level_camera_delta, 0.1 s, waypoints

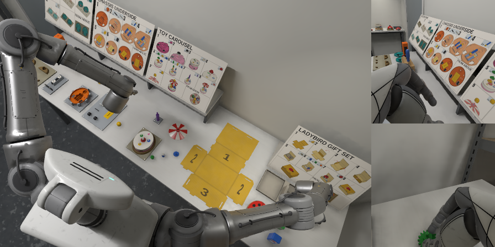R 719 1192 140, 46 88 9, 19 0 -98, 3, tips 16 36 134, 17 63 135, 7 48 75, -11 43 66. L -215 872 655, 43 79 44, 71 1 -70, 16, tips 15 -28 134, 16 -73 136, 7 -47 80, -11 -44 71. Base. Camera 2015, 4 88 48, 100 -4 0

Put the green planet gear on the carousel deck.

R499481500500499500497t501506498i501494498m500500496r500501498 L499500500499500500501t500501500i500500500m500500499r500500500
